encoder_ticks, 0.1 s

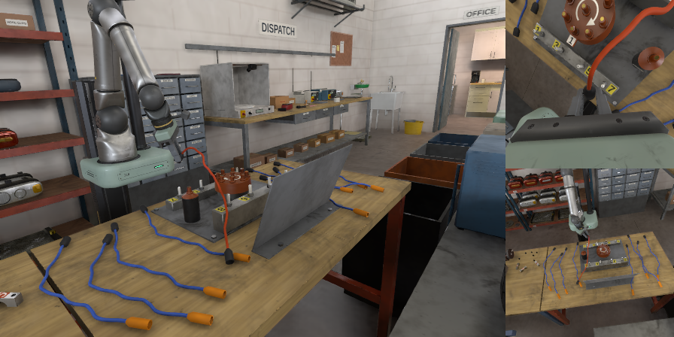R joints -1 9 1 139 33 38 -66, 352 83 195, -3 33 -94, 65 -71 -27, 21. Torso joints 589. Base. Camera 1250 -479 444, -66 69 -29, 73 68 -5
2039,2146,2057,3631,2418,2480,1295,21,589,0,0,2048

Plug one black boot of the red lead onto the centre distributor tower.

2042,2156,2115,3636,2562,2432,1149,0,589,0,0,2048
